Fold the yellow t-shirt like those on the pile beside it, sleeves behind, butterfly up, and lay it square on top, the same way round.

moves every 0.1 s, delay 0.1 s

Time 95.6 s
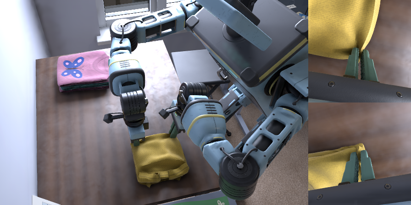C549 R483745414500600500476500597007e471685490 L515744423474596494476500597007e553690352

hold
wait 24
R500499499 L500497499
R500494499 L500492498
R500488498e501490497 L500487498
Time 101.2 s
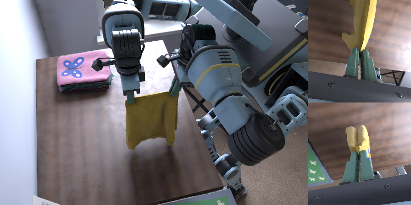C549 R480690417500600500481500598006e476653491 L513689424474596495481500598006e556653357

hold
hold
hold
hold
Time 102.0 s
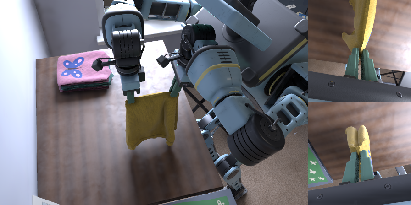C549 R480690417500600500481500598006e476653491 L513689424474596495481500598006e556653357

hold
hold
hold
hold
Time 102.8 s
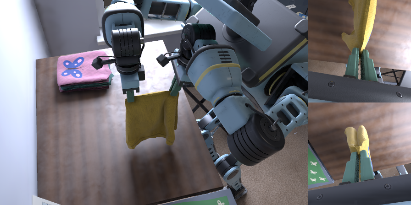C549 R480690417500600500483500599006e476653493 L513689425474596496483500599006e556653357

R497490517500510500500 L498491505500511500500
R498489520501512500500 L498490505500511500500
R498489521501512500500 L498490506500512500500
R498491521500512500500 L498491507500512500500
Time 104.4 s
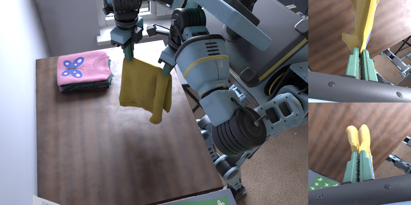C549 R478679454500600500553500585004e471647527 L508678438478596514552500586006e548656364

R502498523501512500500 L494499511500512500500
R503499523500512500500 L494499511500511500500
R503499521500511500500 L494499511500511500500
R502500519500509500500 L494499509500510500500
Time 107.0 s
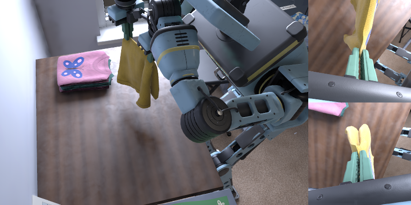C549 R476678478500600500580500560004e474648553 L497678451484596521580500560006e526657374

B528495429
B528494429
B527494431
B524495436
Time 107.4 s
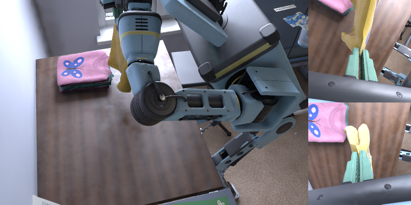C549 R465678502501600500592499540004e481648574 L480678471489596524592500540006e494657388

B521496444
B517497455
B512498469
B506499484
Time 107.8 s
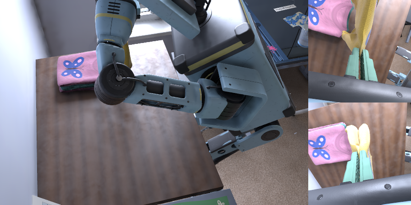C549 R462678522501600500597499523004e489648589 L471678489494596526597500523006e470657404

hold
hold
hold
hold
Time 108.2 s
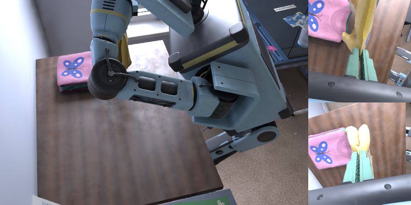C549 R462678525501600500598499520004e491648592 L470678492494596526598500521006e467657407

hold
hold
hold
hold
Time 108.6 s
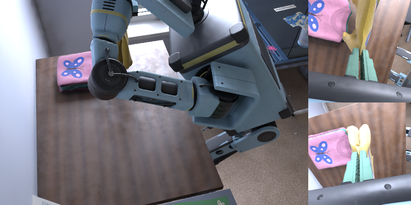C549 R462678525501600500598499520004e491648591 L470678492494596526598500521006e467657407

hold
hold
hold
hold
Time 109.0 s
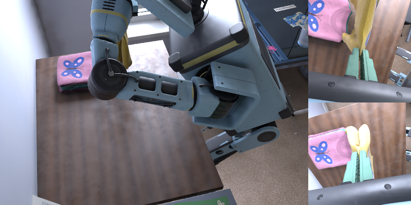C549 R462678525501600500598499520004e491648592 L470678492494596526598500521006e467657407

hold
hold
hold
hold
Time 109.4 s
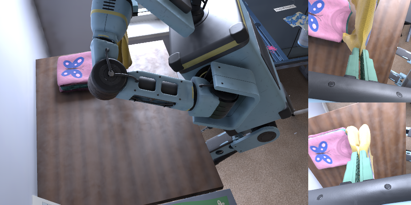C549 R462678525501600500598499520004e491648592 L470678492494596526598500521006e467657407

hold
hold
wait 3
R502503500 L503502501
R505507501 L505506501
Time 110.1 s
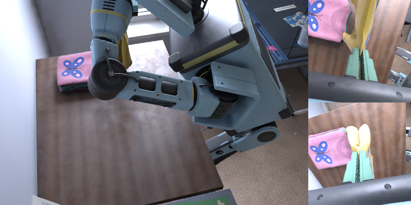C549 R462678525501600500598499520004e491648592 L470678492494596526598500521006e467657407

R507511502 L507510501
R507514502 L506513501
R505517501 L504517501
R501520500 L502519501
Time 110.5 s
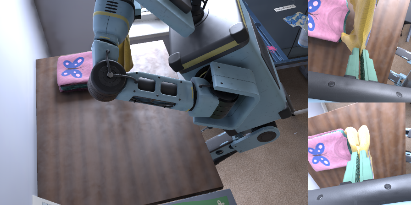C549 R464682525500600500598500520004e492650594 L472681492494596526598500521006e466659407

R496520500 L497520499
R491518499 L491518498
R487511497 L486512497
R483505496 L483505496
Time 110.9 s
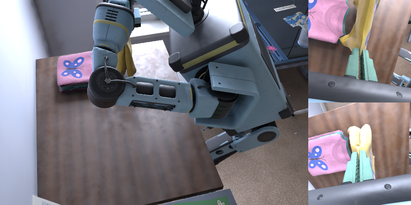C549 R463691525501600500598499520004e491654595 L471690492494596526598500520006e465664405

R479502496 L479502495
R476502495 L477502495
R476502495 L476502495
R476502495 L476502495
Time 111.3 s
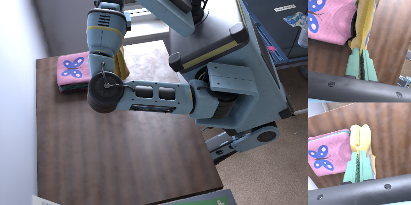C549 R456693524501600500598499521004e487655591 L464691491495596526598500520006e465667403

R477501496 L477502495e500501498
R478502496 L478502496e501499496
R478502495e492499488 L478502496
R478503495e493497488 L478503495
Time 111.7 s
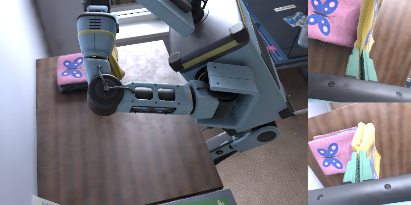C549 R444694521501600500598499521004e482656586 L452692488495596526598500521006e465668402

R479503496e493499489 L480504495
R481506497 L481507496
R482509496 L481508497
R482511496 L483511497
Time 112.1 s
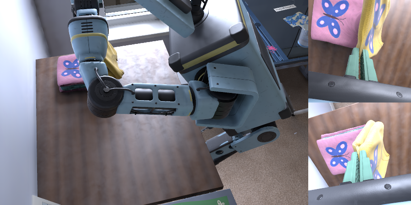C549 R435695519501600500598499521004e479656581 L443694486495596526598500521006e465669402

R484513497 L485513497
R487513498 L487513497
R491510498 L491511498
R494507499 L494507498
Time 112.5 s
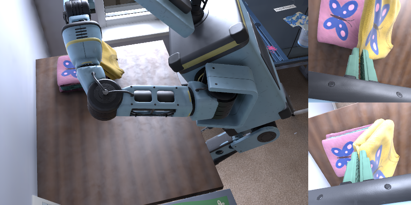C549 R429700518501600500598499521004e476659577 L437699485495596526598500520006e464673402

L497503499
R499501500
hold
R500500500
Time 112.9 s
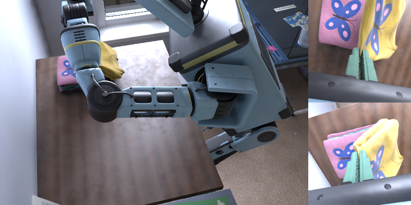C549 R426703518501600500598499521004e475660576 L435702485494596526598500521006e464674401

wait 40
R498502499 L498502499
R496504499 L496504499
R493507498 L492507498
R490509498 L490509498
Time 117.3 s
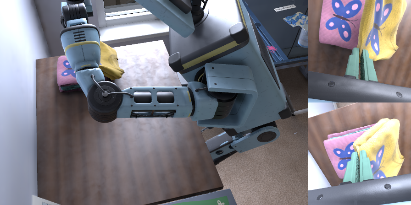C549 R426704517501600500598499521004e475660576 L434702485494596526598500521006e464674401

R488511497 L489511497499500500500
R487512497 L487512497
R486512497 L486513497
R486512497 L487513497
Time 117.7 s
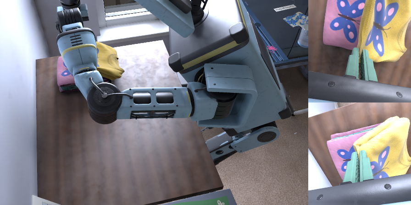C549 R421708516501600500598499521004e473663572 L429707483494597525598500521006e464677402

R486513497 L487513497
R487513497 L486513497
R486513498 L486513497
R486513498499501501500 L487513498
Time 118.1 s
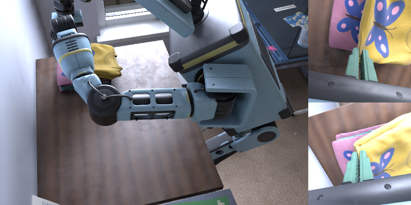C549 R415714515501600500598499521004e470665568 L423713482494597526598500521006e463680403

R486513498 L487512498
R487512497500500500500 L487512497
R487513497 L486513496
R486513497 L486514497
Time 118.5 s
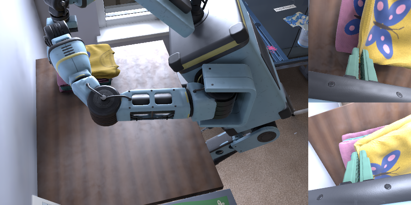C549 R410719514500600499598500520004e468669564 L418717482494596526598500521006e463682405

R486513497 L487513498
R487513498 L487512498
R488512498 L488512497
R490510498 L490511497e500501503
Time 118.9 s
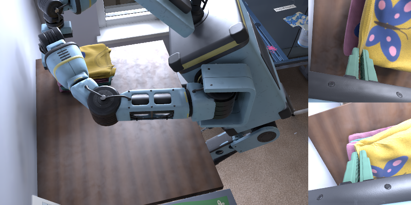C549 R403725513501600500598499520004e466672558 L411724480494596526598500521006e463685407

R492508499 L493508498
R494505499 L495504499
R497503499 L497503499
R498502500
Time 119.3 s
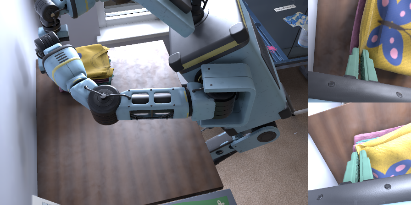C549 R400728512501600500598499520004e465674553 L408727479494596526598500521006e463686408

hold
hold
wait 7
R499503499 L498503499
R498504497 L497504498
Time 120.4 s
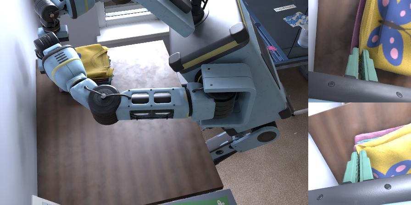C549 R399728512501600500598500520004e465674553 L408727479494596526598500521006e463686408

R497505497 L497505497
R497505497 L497504497
R497505498
hold
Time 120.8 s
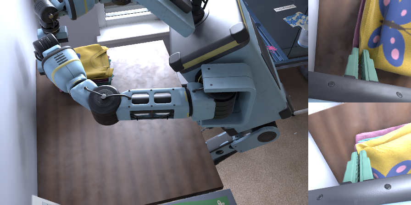C549 R399729511501600500598500520004e464675551 L407728478494596526598500521007e463686408

hold
R499504499
R499504499500500500514 L498503498500500500511
R496504498 L496503498
R494504498500500500524 L494502499500500500515
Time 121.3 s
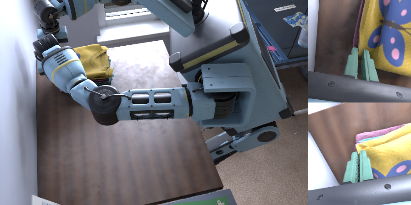C549 R399729511501600500598499520006e464675551 L407729478494596526598500521015e463686408

R494502498 L493500499
R494501499500500500505 L493499499499500500504
R493499498 L493498499
R494498498 L494496499
